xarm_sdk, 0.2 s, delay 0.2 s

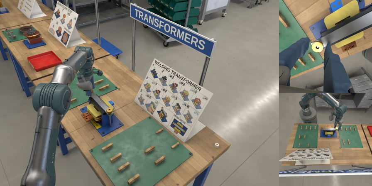R 476 511 130, 0 -1 -100, -67 -75 1, 48. Base. Camera 114 -413 929, 48 61 -63, 81 -59 4
arm.set_servo_cartesian([476.0, 510.7, 130.3, 179.6, -0.2, -41.7])
arm.set_gripper_position(450)
base.move(0.0, 0.0, 0.0)

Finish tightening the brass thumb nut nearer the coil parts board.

arm.set_servo_cartesian([479.7, 521.7, 130.7, 179.9, -0.2, -67.8])
arm.set_gripper_position(72)
base.move(0.1, 0.0, 0.0)
